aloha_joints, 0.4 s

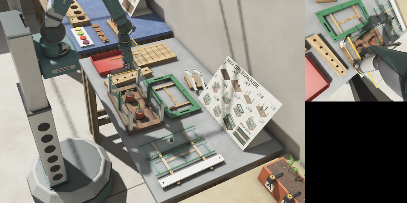R joints 15 21 135 26 62, 384 -46 213, -16 59 -79, 16 -77 -61, 0, tips 24 62 114, 22 69 93, 5 68 100. Torso joints 768. Base. Camera -181 -1346 1233, 38 63 -68, 88 -47 5
[0.255, 0.363, 2.354, 0.457, 1.084, 0.00, 0.024, 0.062, 0.114, 0.022, 0.069, 0.093, 0.005, 0.068, 0.100, 0.768, 0.000, 0.000, 0.000]

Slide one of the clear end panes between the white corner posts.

[0.256, 0.395, 2.357, 0.422, 1.084, 0.00, 0.026, 0.070, 0.108, 0.022, 0.068, 0.093, 0.005, 0.066, 0.100, 0.768, 0.000, 0.000, 0.001]
